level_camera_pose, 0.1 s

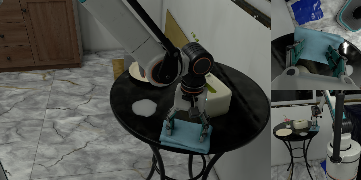R 154 598 639, 0 100 0, -95 0 31, 85. Camera 1481, 0 57 82, 100 1 0
R538649410500600500405500531085

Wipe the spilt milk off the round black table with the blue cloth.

R539649410500600500405500531084
